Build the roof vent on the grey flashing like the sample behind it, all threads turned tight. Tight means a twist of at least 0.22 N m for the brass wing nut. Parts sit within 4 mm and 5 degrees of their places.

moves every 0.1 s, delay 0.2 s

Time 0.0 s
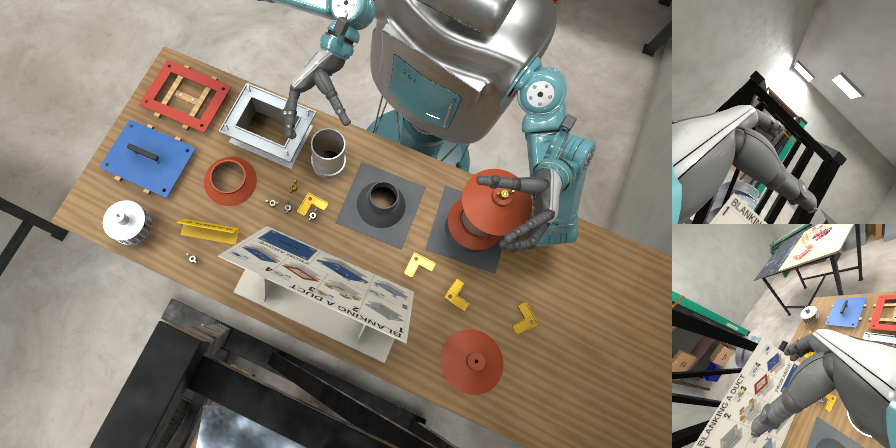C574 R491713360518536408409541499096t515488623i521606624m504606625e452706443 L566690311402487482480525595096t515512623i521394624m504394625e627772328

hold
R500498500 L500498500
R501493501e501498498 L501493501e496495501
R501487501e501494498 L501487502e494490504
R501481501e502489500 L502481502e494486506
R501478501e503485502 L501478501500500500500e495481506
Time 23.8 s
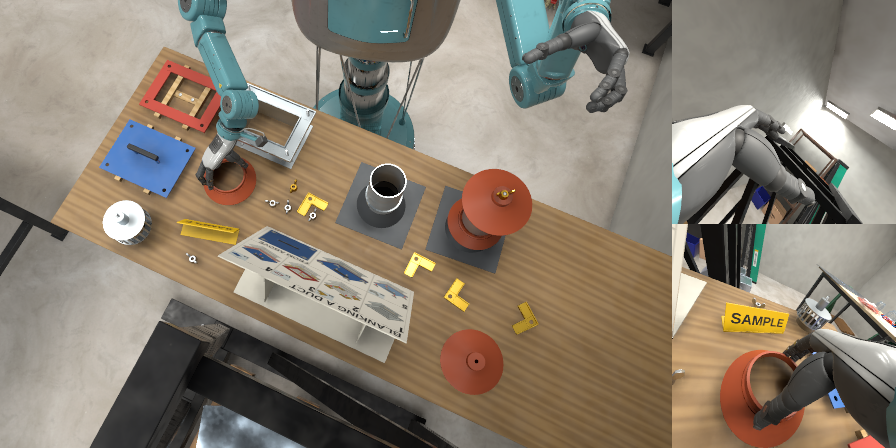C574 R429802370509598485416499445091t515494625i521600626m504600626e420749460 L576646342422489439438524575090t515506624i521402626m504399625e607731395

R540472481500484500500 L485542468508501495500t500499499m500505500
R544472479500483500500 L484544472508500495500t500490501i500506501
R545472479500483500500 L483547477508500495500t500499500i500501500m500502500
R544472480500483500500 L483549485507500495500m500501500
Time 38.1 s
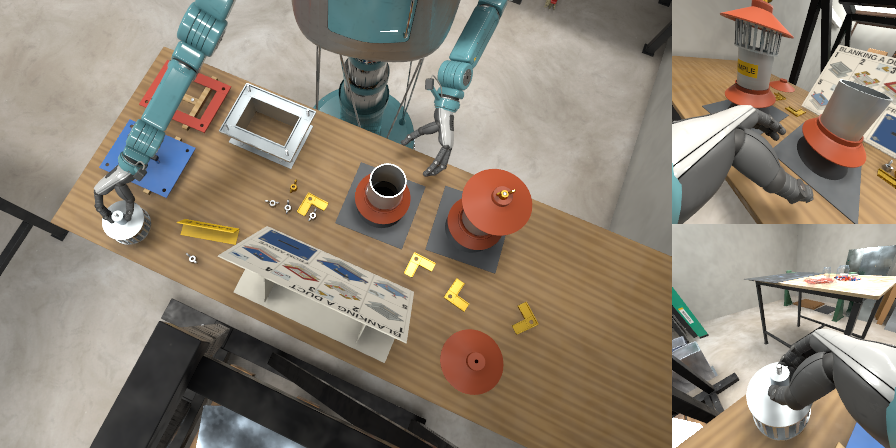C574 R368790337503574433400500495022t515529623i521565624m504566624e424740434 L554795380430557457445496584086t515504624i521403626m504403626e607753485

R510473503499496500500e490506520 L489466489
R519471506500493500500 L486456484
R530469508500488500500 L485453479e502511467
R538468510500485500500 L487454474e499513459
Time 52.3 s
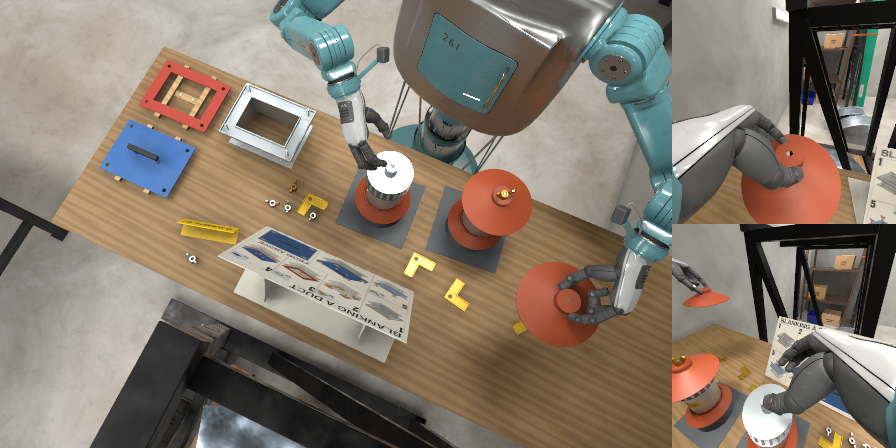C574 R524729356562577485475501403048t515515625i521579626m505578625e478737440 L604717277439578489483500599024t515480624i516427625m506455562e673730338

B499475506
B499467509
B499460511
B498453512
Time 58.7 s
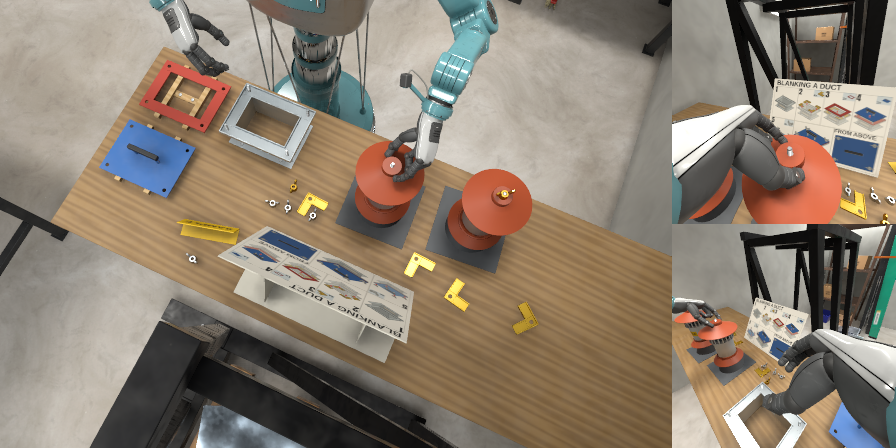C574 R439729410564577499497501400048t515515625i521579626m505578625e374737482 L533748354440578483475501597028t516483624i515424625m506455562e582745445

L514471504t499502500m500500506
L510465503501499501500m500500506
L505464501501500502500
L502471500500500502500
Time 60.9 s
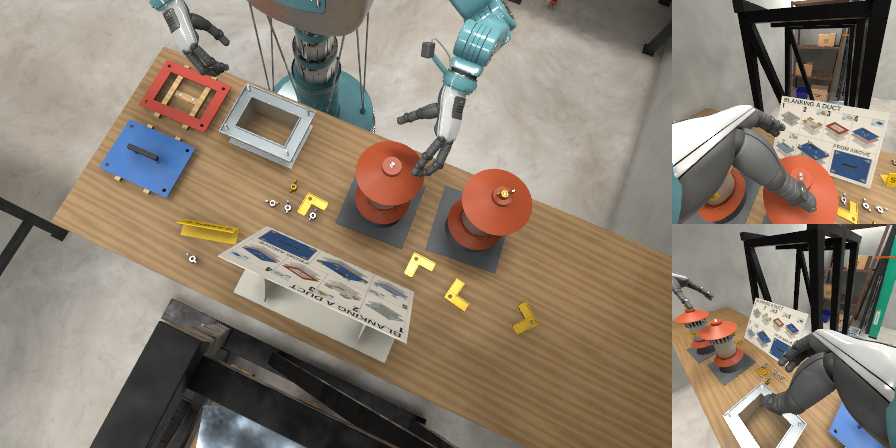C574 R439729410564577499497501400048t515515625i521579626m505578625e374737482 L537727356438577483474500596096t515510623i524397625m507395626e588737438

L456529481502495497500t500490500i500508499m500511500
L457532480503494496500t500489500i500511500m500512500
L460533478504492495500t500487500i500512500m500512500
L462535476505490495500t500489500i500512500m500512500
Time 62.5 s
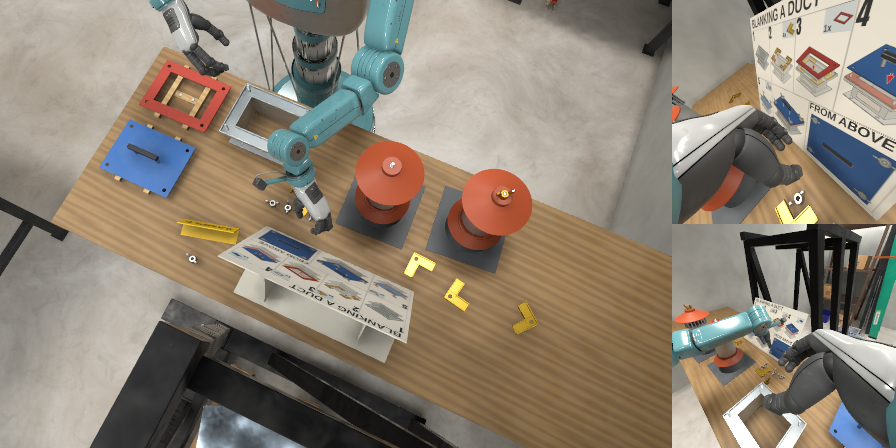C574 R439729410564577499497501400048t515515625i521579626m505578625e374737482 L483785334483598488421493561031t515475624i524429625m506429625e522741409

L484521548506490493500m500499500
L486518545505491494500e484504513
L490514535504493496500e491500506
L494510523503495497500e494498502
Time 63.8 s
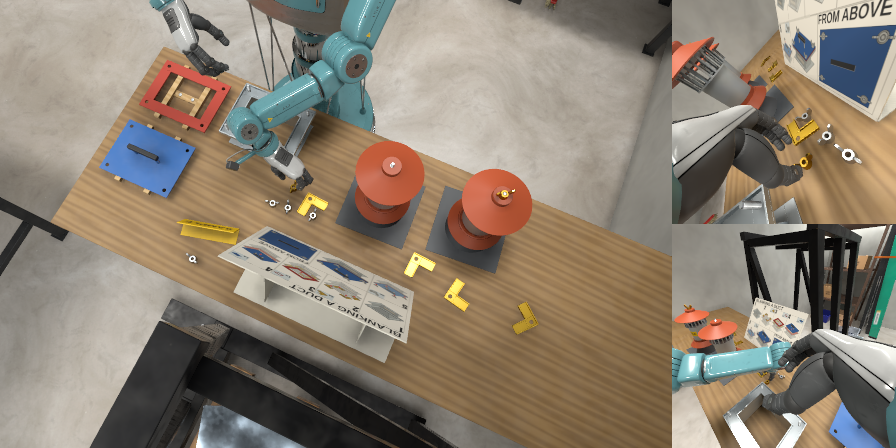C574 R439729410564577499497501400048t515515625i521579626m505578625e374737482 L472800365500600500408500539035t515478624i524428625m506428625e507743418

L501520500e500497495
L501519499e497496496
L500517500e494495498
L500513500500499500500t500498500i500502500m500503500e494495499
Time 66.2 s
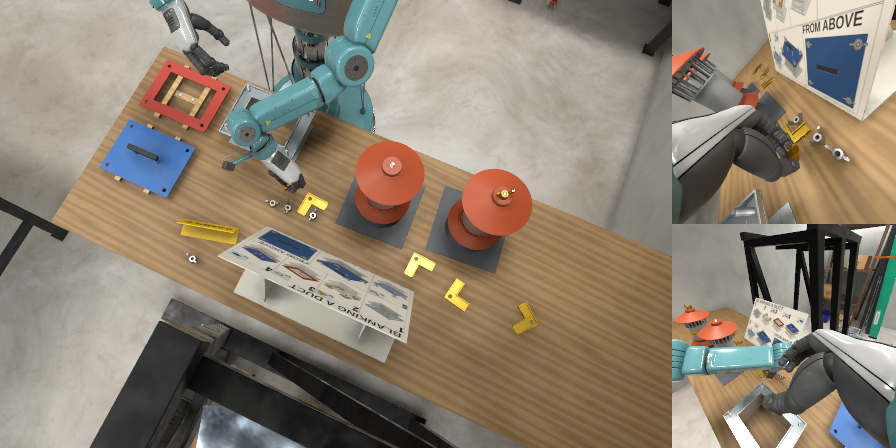C574 R439729410564577499497501400048t515515625i521579626m505578625e374737482 L469799362500600500413500549010t516468624i523442625m506443626e508740413

L480468479500519500500i499504499
L480468479500519500500t501491498m499506497
L481468481500519500500
L483469483500519501500t501491497
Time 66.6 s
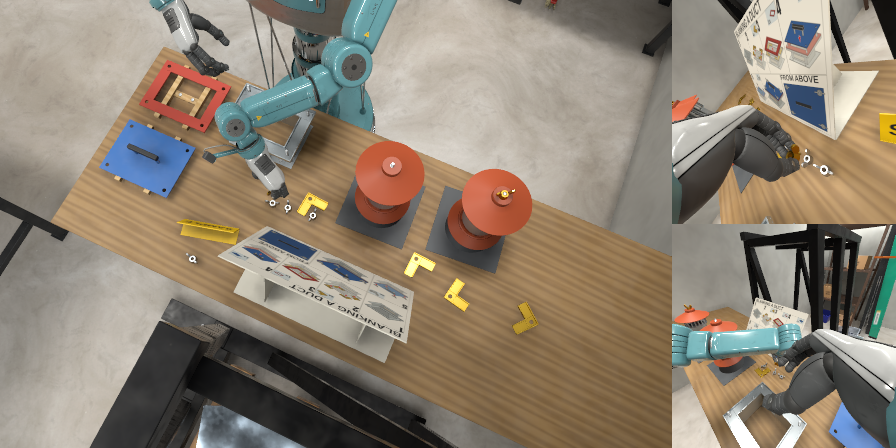C574 R439729410564577499497501400048t515515625i521579626m505578625e374737482 L461785353500600500430500571010t516468624i524443625m507443626e506733408

L485468486500519501500e506485487
L488468490500519500500t500491497e509486487
L490468493500519500500i499505498e511489489
L493469497500519500500e513491490
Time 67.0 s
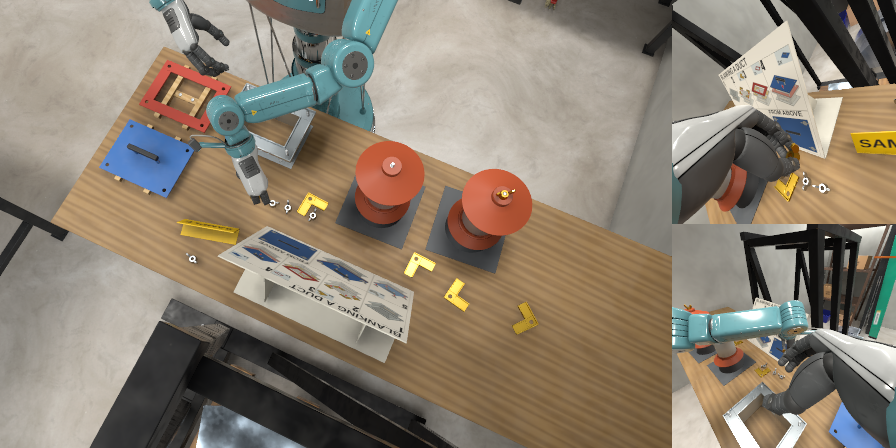C574 R439729410564577499497501400048t515515625i521579626m505578625e374737482 L455773347500600500449500586009t516467624i524443625m506443626e506727403

L496469500500519500500
L498469504500519500500
L500468507500519501500
L502468510500519501500
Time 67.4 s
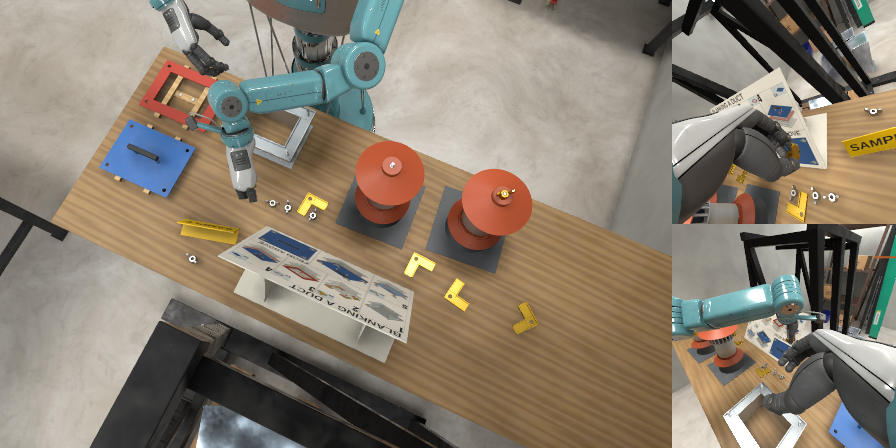C574 R439729410564577499497501400048t515515625i521579626m505578625e374737482 L452760345501600500475500597009t516467624i524443625m506443626e512722399

L505468513500519500500
L507469516500519499500t500490497m500506497
L509469518501519500500
L510469519501519500500e521490492
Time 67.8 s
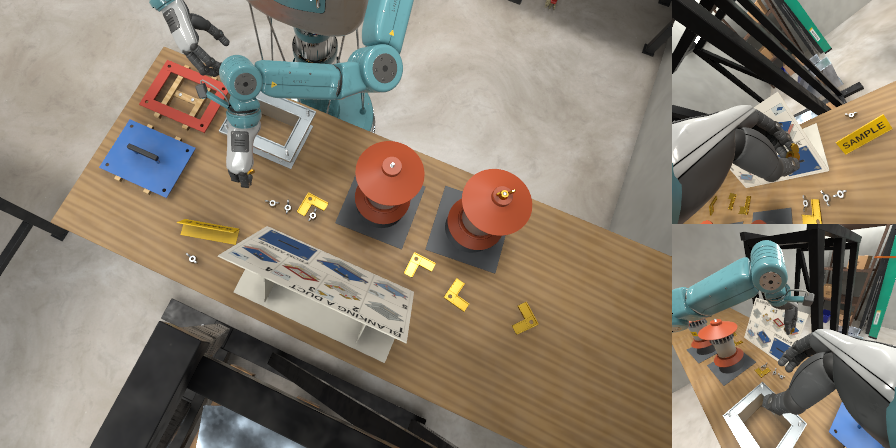C574 R439729410564577499497501400048t515515625i521579626m505578625e374737482 L453744350500600499507501600009t516467624i524443625m506443626e520720395

L510468520501519500500
L509469519501518500500
L508472518501517500500
L507478514500513500500
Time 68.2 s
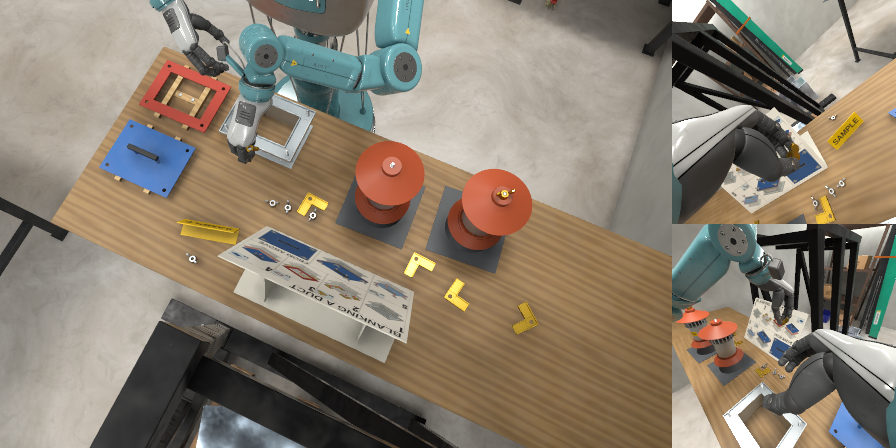C574 R439729410564577499497501400048t515515625i521579626m505578625e374737482 L457731358500600500535500594009t516467624i524443625m507443626e529717392

L505484509500509500500
L502492504
L500498501
hold
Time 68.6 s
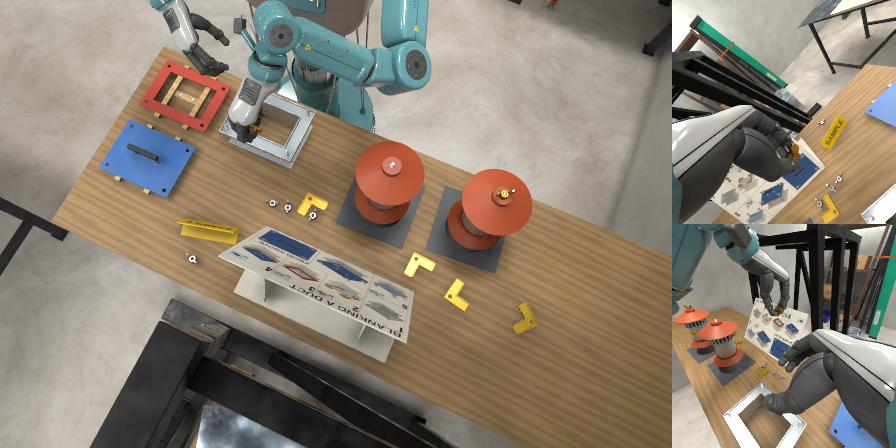C574 R439729410564577499497501400048t515515625i521579626m505578625e374737482 L459722364500600499551501586009t516467624i524443625m507443626e533714391

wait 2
L500500500500501500500 B500501501
B501503509
B503508523
B505514539
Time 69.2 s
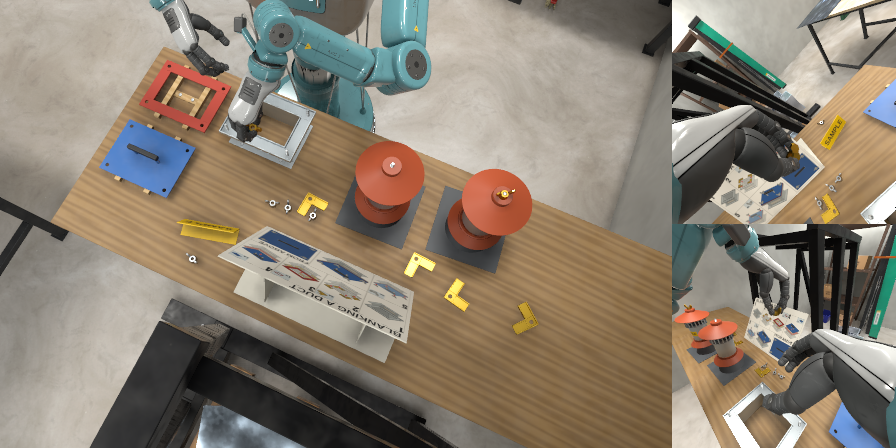C574 R439729410564577499497501400048t515515625i521579626m505578625e374737482 L459722364500600500551500586009t516467624i524443625m507443626e533713391

B506519553
B507522562
B508523567
B508523567
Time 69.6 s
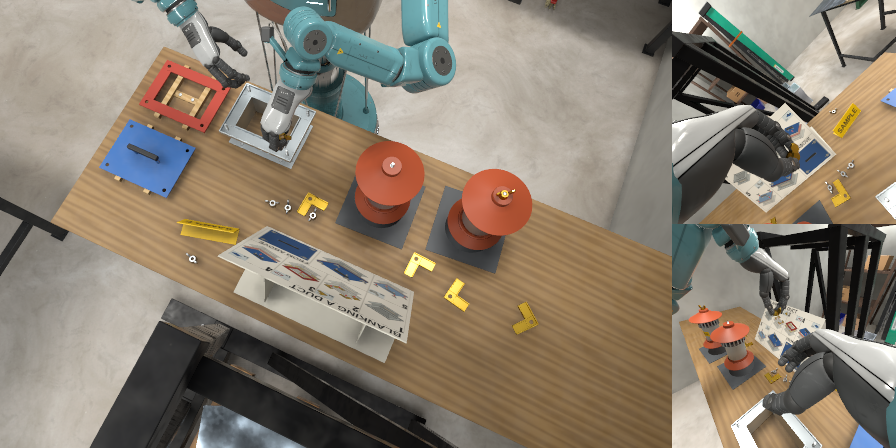C574 R453729402564577506508501400048t515515625i521579626m505578625e381737466 L478722358500600500542500591009t516467624i524443625m507443626e549713393

B507522562
B506519553
B505514540
B503508525
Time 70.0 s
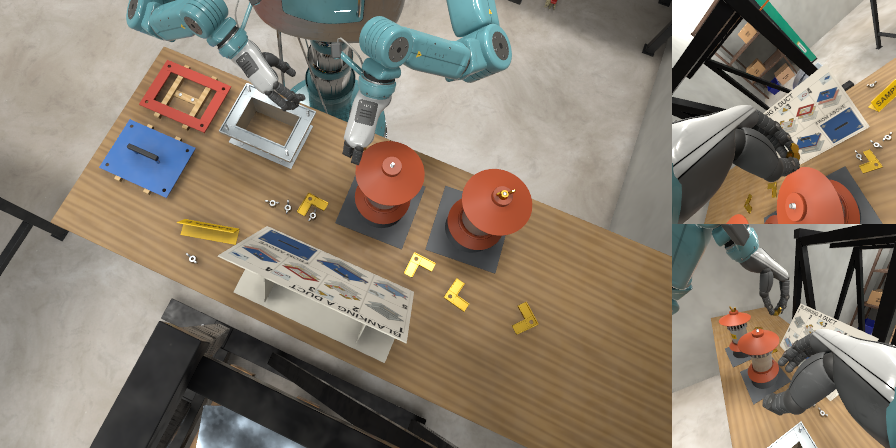C574 R482729391561577519528501404048t515515625i521579626m505578625e398737439 L515722352500600500522500597009t516467624i524443625m507443626e577713401

hold
hold
hold
hold
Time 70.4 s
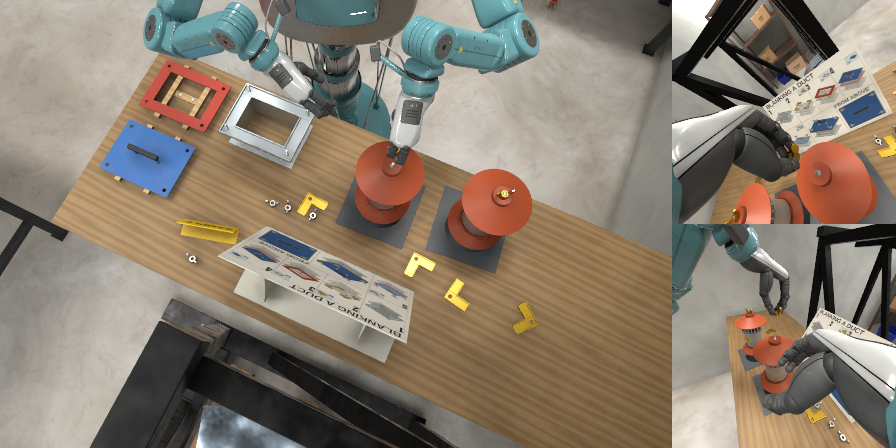C574 R494729388559577524536501407048t515515625i521579626m505578625e406737429 L531722352500600500514500599009t516467624i524443625m507443626e588713407

hold
hold
Rt500497501i499505501m500494498
Rt500488501i497514501m500479487
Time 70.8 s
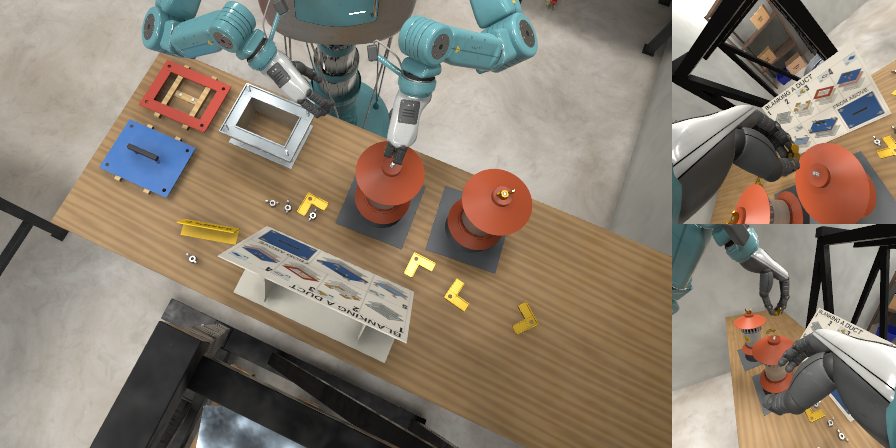C574 R493729388560577524536501407048t515515625i521579626m505578625e406737429 L530722353500600500514500599009t516467624i524443625m507443626e587713406

Rt500479499i495521499m501468468
Rt501478497i495520497m501474460
Rt501484497i497513497m502487468
hold
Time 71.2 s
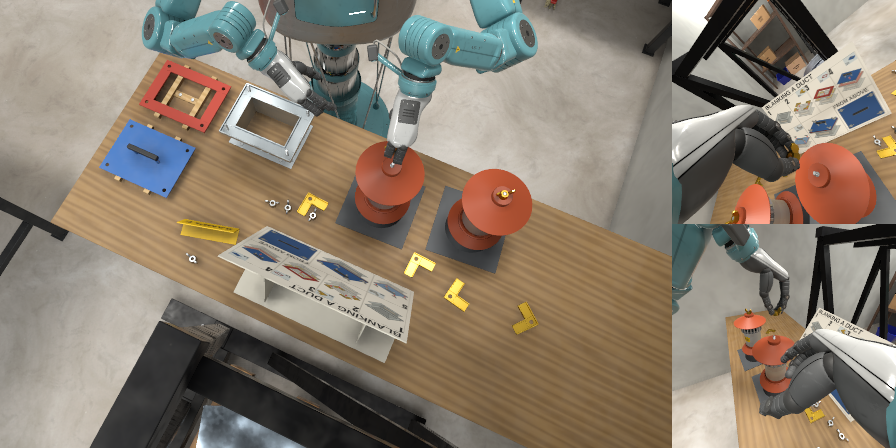C574 R493729388560577524536501407053t515508626i520589627m504563616e406737429 L530722353500600500514500599009t516467624i524443625m507443626e587713406

Rm500498493
Rm500500495 Lt499490498m499507497
hold
R502501498500502499500t500512502i500489502 L500503500500498500500
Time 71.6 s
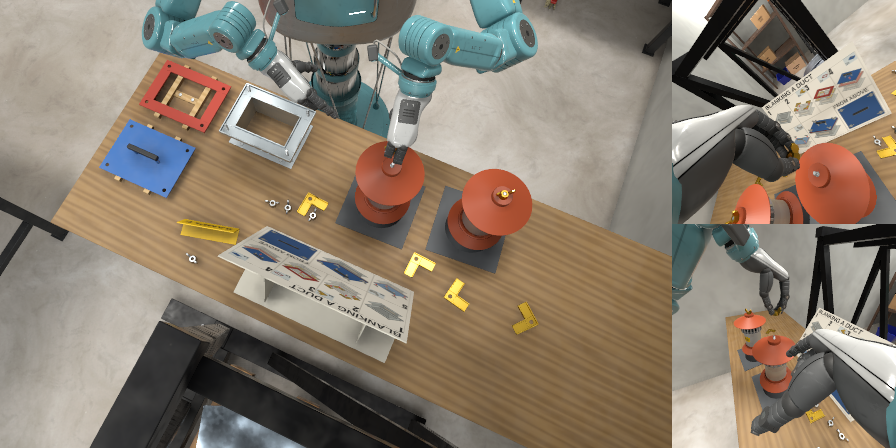C574 R494729388560577524536501407071t516488623i516606624m506543578e406737429 L530722353500600500514500599009t516467624i524443625m507443626e587713406

R505502495500504498500t500517502i500484502 L501507501500495500500
R509505491499508496500t500516501i500485501 L502513502500491500500
R513508487499512494500t499512500i499489500 L503519502500487500500
R516509484498515492500t500502500i500498500 L503523502500486500500
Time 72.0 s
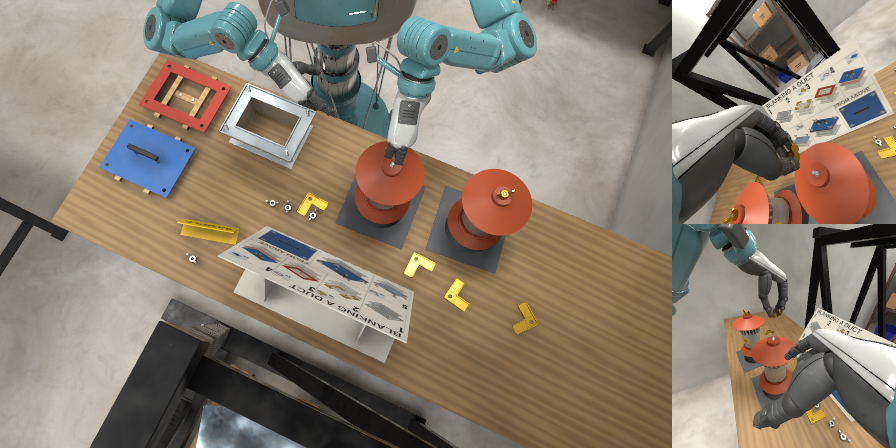C574 R494729387561576523534501406062t516494624i516599625m506543574e407738429 L530723353500600500512500599008t516467625i524443625m506444626e587714407

R517509482498516492500t500509500i500491500m500500498 L503525502500486500500
R517509483498517492500t500503500i500497500m500501500 L503524501500490500500
R518510483498517492500t500506500i500496500 L501522501500495500500
R518510483498516491500t500499500i500501500m500500501 L501515501500498500500
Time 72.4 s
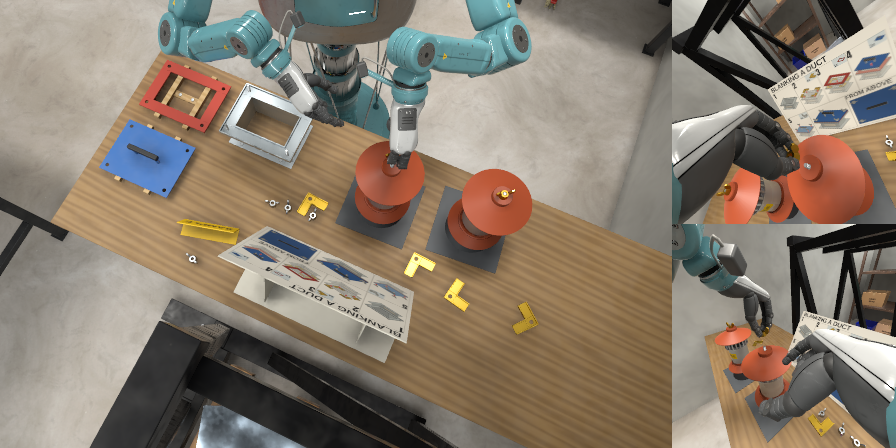C574 R500732381571570510517497401043t515507625i515587626m506543574e413745433 L531731354500600500494500600008t516467625i524443625m506444626e586719408

R518510483499516491500 L500507500
R517509482499517492500e531514511 L500502500
R518509482498517492500e527510508
R518510483498517492500e525507506
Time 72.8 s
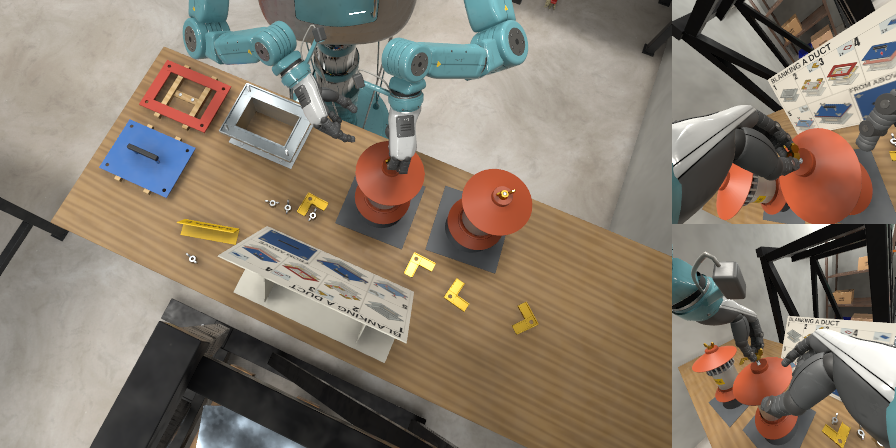C574 R508736373579561491493495400037t515511625i515583626m506544574e425753438 L531739354500600500487500599008t516467625i524443625m506444626e586723410

R519510483498516492500e526505504
R519509483498515492500e526503502
R518510484498514493500e524501500
R518511486499511495500t500502500i500498500e522499499
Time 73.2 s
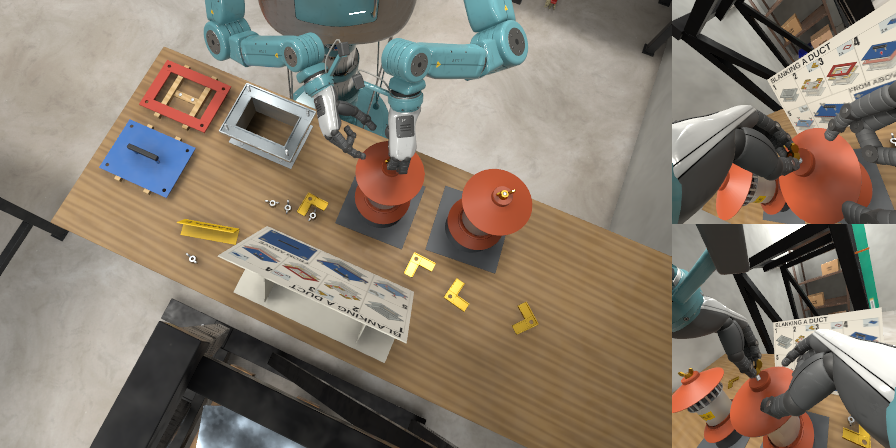C574 R517740364581549468465496406038t515510625i515583626m506544574e437756440 L531739354500600500487500599008t516467625i524443625m506444626e586723410

R518512487499506497500t500507499i500493499m500500498e520498498
R518513489t500502500i500498500m499500500e515497495
R516512490500501500500t500499500i500502500m500500501e508494490
R511509493t500503500i500496500m500500501e503494490 Lt498490496i499504499
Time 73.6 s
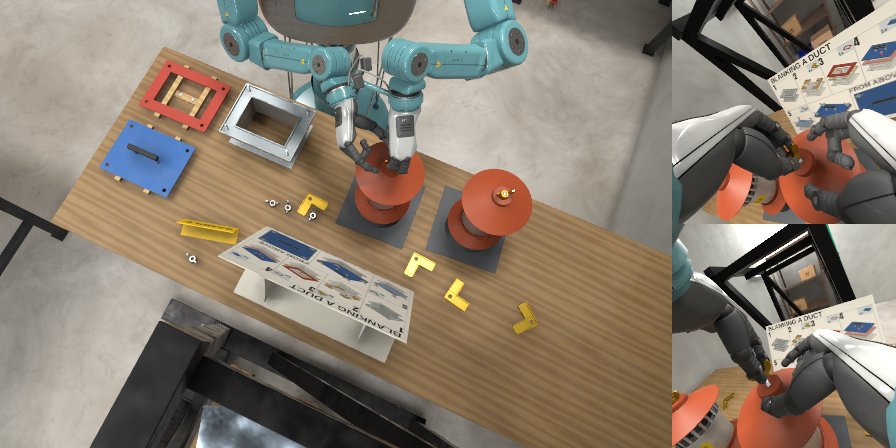C574 R525745357579542455451497413034t515512624i515580625m506544574e446756440 L531739354500600500487500599008t516467625i524443625m506444626e586723410

R505505497t500510500i500490500e500497495
R501502500t500503500i500497500
R499501500t500508499i500493499m500500498
R499502500t500513497i501487497m500500497
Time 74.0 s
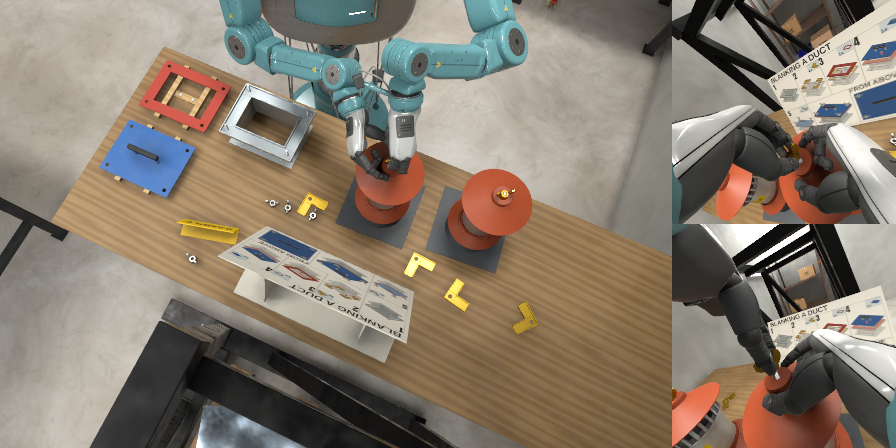C574 R530749354578542454450497413031t515515624i515578625m506544574e449754437 L531739354500600500487500599008t515467624i524443625m506443626e586723410

R499505500t501517496i502483496m500500497
R500506500t501516497m500500497 Lt501491498m500507496
Rt500516497i501484497m500500497
Ri501484497m500500497
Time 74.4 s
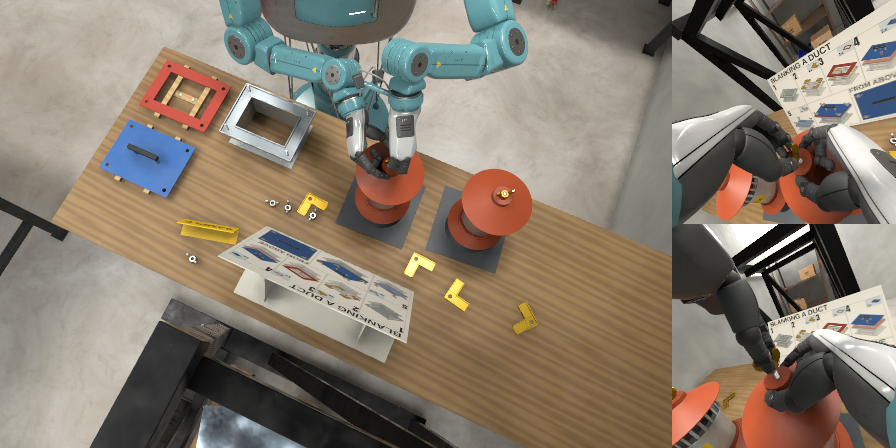C574 R530749354578542454451497413023t516520624i515573625m506544572e448754437 L531739354500600500487500599008t514466624i524443625m506443626e586723410

Rm500500497
hold
Rm500500497
hold
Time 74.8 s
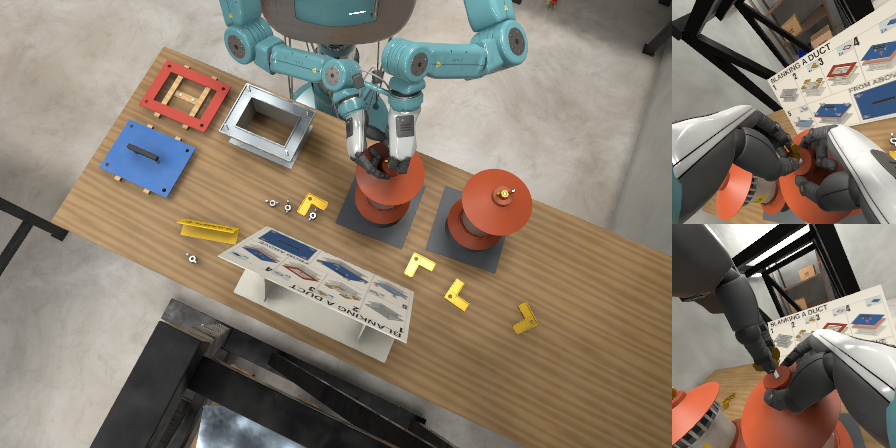C574 R530749354578542454451497413023t517521624i516573625m506544568e448754438 L531739354500600500487500599008t515467624i524443625m506444625e586723410

Rm500500497
hold
hold
Rt498516497m500501499 L500499500499500497500
L500499500497500493500
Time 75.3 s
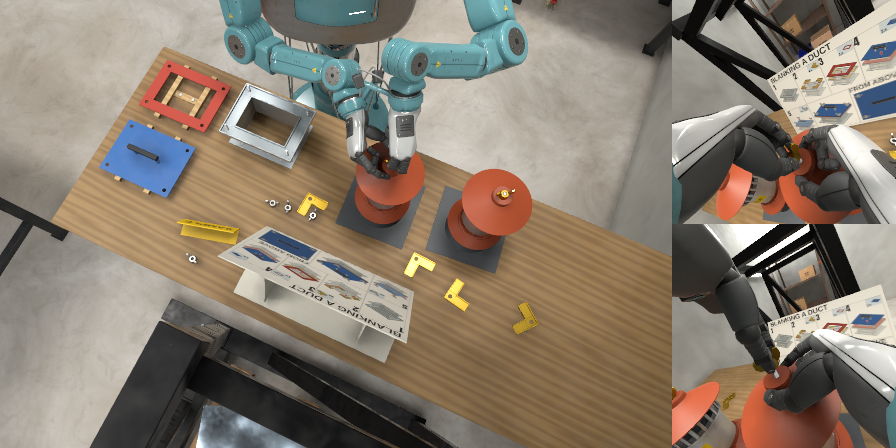C574 R530749355578542454451497413023t517521624i516573625m506544564e448754438 L531739354500600500487500599008t515467624i524443625m506444625e586723410

L500500500496500491500
L500500500497500492500
L500500500498500495500
hold
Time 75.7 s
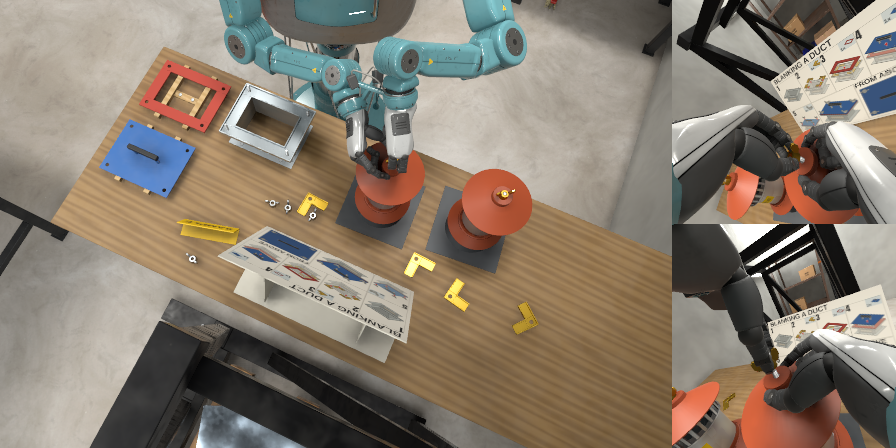C574 R530749355578542454451497413023t517521624i516573625m506545563e448754438 L532739354508600496487505599008t515467624i524443625m506444625e585722409

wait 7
L499501500
hold
hold
Lt500490497m500505498
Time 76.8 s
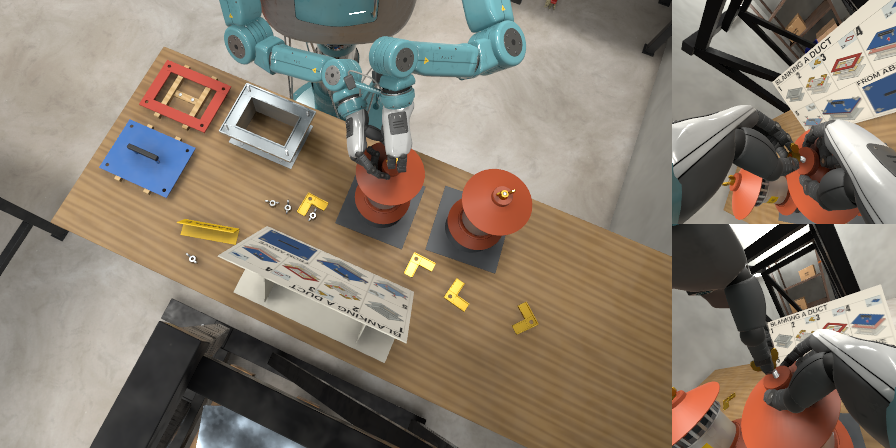C574 R530749355578542454451497413023t517521624i516573625m506545563e448754438 L532739354512599495487507599008t515467624i524443625m506444625e584721409

hold
Rt497516496 L500501499
L500503499
L500506499500500499500
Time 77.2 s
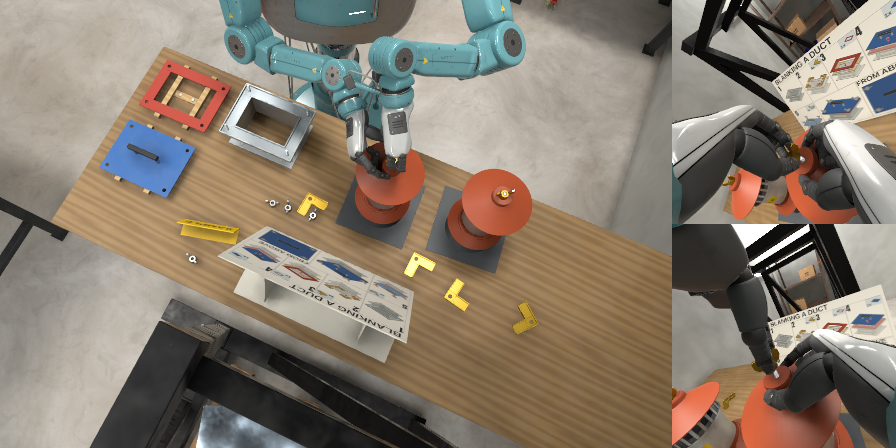C574 R530749355578542454451497413023t517521624i516573625m506545563e448754438 L532739354512599495487507599008t515467624i524443625m507444625e584722409

L501508499
L500507499
L500504500
L500502500
